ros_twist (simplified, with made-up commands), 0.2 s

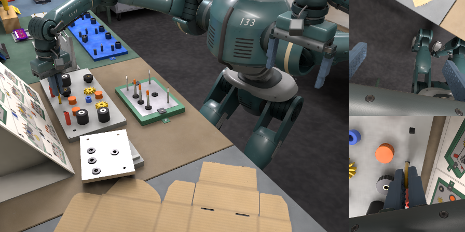R 583 -315 68, 0 0 -100, 100 10 0, 6. L 309 319 284, 0 0 -100, 0 -100 0, 110. Base. Camera 970 606 657, -57 -57 -60, -71 70 0

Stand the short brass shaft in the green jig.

right_twist: {linear: {x: -0.078, y: 0.054, z: 0.130}, angular: {x: 0.00, y: 0.00, z: 0.00}}
right_gripper: {position: 0.000}
left_twist: {linear: {x: 0.000, y: 0.000, z: 0.000}, angular: {x: 0.00, y: 0.00, z: 0.00}}
left_gripper: {position: 0.110}
cmd_vel: {linear: {x: 0.000, y: 0.000}, angular: {z: 0.00}}
